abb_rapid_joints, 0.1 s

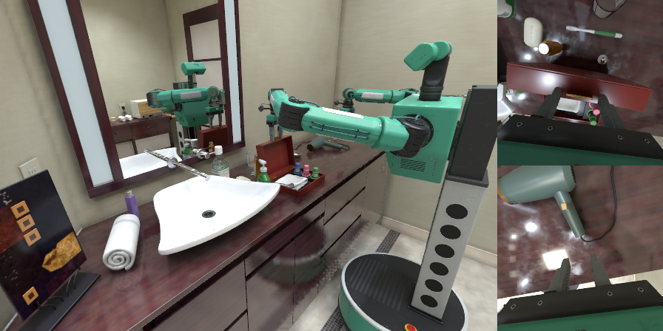R joints 105 74 -97 106 -84 95 -140, 525 -448 178, 1 0 -100, -12 -99 0, 35. L joints 105 35 -95 86 -79 94 -133, 652 196 227, 0 1 -100, -6 -100 -1, 64. Torso joints 591. Base. Camera -49 1236 569, 61 -70 -37, -77 -64 -4
T_ROB_R: MoveAbsJ [104.8,73.7,-97.4,106.2,-84.4,94.8,-140.4], vmax, fine, tool0;
T_ROB_R: g_MoveTo 34.7;
T_ROB_L: MoveAbsJ [105.0,35.5,-95.4,85.8,-78.6,94.4,-133.0], vmax, fine, tool0;
T_ROB_L: g_MoveTo 64.4;
Set_torso [590.5];
Set_base [0.0,0.0,0.0];

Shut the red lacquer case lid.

T_ROB_L: MoveAbsJ [105.0,35.4,-95.5,85.7,-78.7,94.5,-133.1], vmax, fine, tool0;
T_ROB_L: g_MoveTo 38.4;
Set_base [-0.1,-0.1,0.0];
